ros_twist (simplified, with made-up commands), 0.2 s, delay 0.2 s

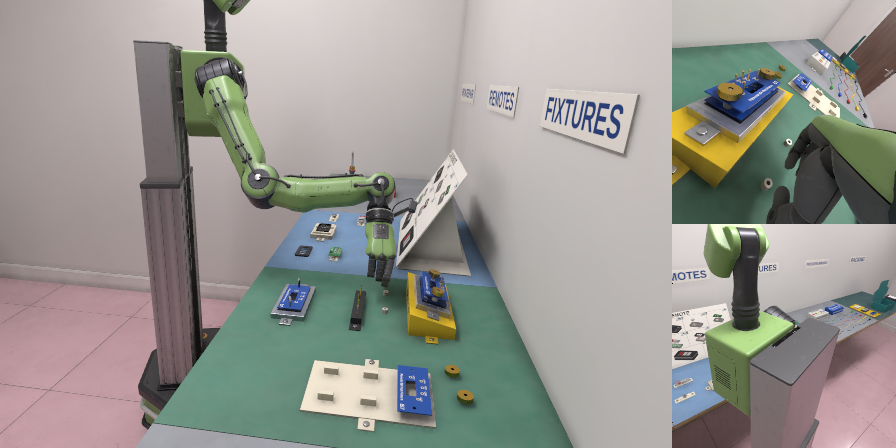R 453 -559 30, -1 0 -100, -19 -98 0, 13, tips 17 26 106, 18 65 107, 6 44 74, -10 40 65. Base. Camera 189 -1456 475, 16 94 -31, 99 -15 4

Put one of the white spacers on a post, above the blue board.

twist: {linear: {x: 0.015, y: -0.004, z: -0.030}, angular: {x: -0.01, y: -0.04, z: 0.23}}
gripper: {position: 0.013}
thumb: {thumb_x: 0.005, thumb_y: -0.005, thumb_z: 0.010}
index: {index_x: 0.000, index_y: 0.016, index_z: 0.010}
middle: {middle_x: 0.000, middle_y: 0.000, middle_z: 0.007}
ring: {ring_x: 0.000, ring_y: 0.000, ring_z: 0.007}
cmd_vel: {linear: {x: 0.000, y: 0.000}, angular: {z: 0.00}}
